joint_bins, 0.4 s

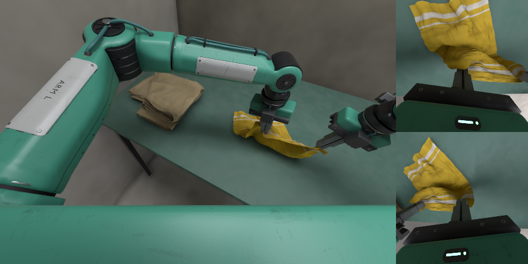R joints 115 96 -111 139 95 -81 73, 364 -372 939, 14 21 -97, -49 -84 -25, 2. L joints 96 -8 -97 88 100 -74 64, 434 -225 916, -8 -14 -99, -51 -85 16, 3. Torso joints 565. Base. Head 0 55. Camera 124 -2 1347, 57 0 -82, 0 -100 0

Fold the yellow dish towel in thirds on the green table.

136 122 145 116 146 110 124 0 134 129 145 111 142 119 112 7 127 128 128 128 128 128
